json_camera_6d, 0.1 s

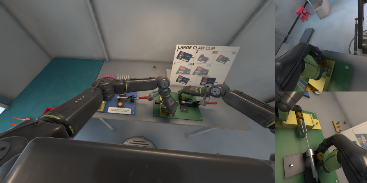R 326 50 659, 0 56 83, -69 -60 41, 23, tips 7 27 124, 24 63 125, 6 67 126, -10 43 56, -22 42 51. L 183 137 601, 0 56 83, -64 -64 43, 21, tips 24 -28 124, 25 -68 125, 5 -61 124, -10 -43 56, -22 -41 51. Base. Head 5 56. Camera 610, 0 -56 -83
{"right": {"position": [0.326, 0.050, 0.659], "rotation": [-0.729, 0.568, -0.383, -0.685, -0.604, 0.407], "gripper": 0.023, "thumb": [0.007, 0.027, 0.124], "index": [0.024, 0.063, 0.125], "middle": [0.006, 0.067, 0.126], "ring": [-0.010, 0.043, 0.056], "little": [-0.022, 0.042, 0.051]}, "left": {"position": [0.183, 0.137, 0.601], "rotation": [-0.772, 0.527, -0.355, -0.635, -0.643, 0.427], "gripper": 0.021, "thumb": [0.024, -0.028, 0.124], "index": [0.025, -0.068, 0.125], "middle": [0.005, -0.061, 0.124], "ring": [-0.010, -0.043, 0.056], "little": [-0.022, -0.041, 0.051]}, "base": [0.000, 0.000, 0.000], "head": [0.086, 0.978]}

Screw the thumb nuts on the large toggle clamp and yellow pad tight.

{"right": {"position": [0.326, 0.050, 0.659], "rotation": [-0.730, 0.567, -0.382, -0.684, -0.605, 0.408], "gripper": 0.035, "thumb": [0.014, 0.022, 0.125], "index": [0.024, 0.071, 0.125], "middle": [0.006, 0.071, 0.126], "ring": [-0.010, 0.041, 0.060], "little": [-0.021, 0.040, 0.055]}, "left": {"position": [0.183, 0.137, 0.601], "rotation": [-0.773, 0.526, -0.355, -0.635, -0.644, 0.427], "gripper": 0.034, "thumb": [0.016, -0.022, 0.124], "index": [0.024, -0.071, 0.125], "middle": [0.006, -0.071, 0.125], "ring": [-0.010, -0.041, 0.059], "little": [-0.022, -0.040, 0.055]}, "base": [0.000, 0.000, 0.000], "head": [0.086, 0.978]}
